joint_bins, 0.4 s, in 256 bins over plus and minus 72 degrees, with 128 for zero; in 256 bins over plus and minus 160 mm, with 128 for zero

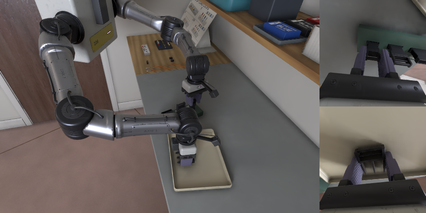R joints 63 50 -73 78 74 -83 3, 582 -388 18, 0 0 -100, 39 -92 0, 49. L joints 77 -10 -85 54 76 -88 18, 566 -140 81, 0 0 -100, -72 -70 0, 28. Torso joints 271. Camera 633 -827 642, -23 72 -66, 96 29 -2

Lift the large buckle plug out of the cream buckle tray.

128 128 128 128 128 128 128 113 127 128 128 127 128 129 128 50 128
